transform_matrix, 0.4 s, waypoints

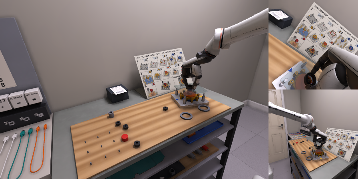R 569 -306 915, 0 0 -100, 97 -26 0, 21, tips 21 37 176, 22 95 178, 9 64 89, -14 60 79, -31 60 72. Base. Camera 187 414 1257, 71 -56 -42, -65 -76 -8
matrix: 0.258 0.966 -0.004 0.569 0.966 -0.258 -0.003 -0.306 -0.004 -0.003 -1.000 0.915; gripper: 0.021; thumb: 0.021 0.037 0.176; index: 0.022 0.095 0.178; middle: 0.009 0.064 0.089; ring: -0.014 0.060 0.079; little: -0.031 0.060 0.072
base: 0.000 0.000 0.000

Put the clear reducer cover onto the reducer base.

matrix: 0.271 0.962 0.013 0.567 0.963 -0.271 0.005 -0.306 0.008 0.011 -1.000 0.910; gripper: 0.006; thumb: 0.023 0.058 0.171; index: 0.025 0.075 0.172; ring: -0.014 0.061 0.079; little: -0.030 0.059 0.073
